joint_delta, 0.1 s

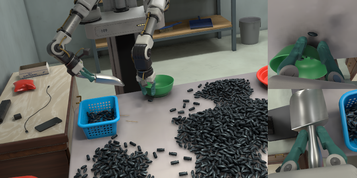R joints -16 69 -48 85 -100 -86 -151, 499 -201 142, -5 61 -79, 100 5 -2, 15. L joints -2 82 32 52 140 -63 4, 551 37 53, -12 7 -99, -47 -88 0, 21. Torso joints 643. Camera 1940 -99 717, -91 5 -42, 11 99 -13

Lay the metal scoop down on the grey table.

R500500500500500499500485 L499504499497499501500505
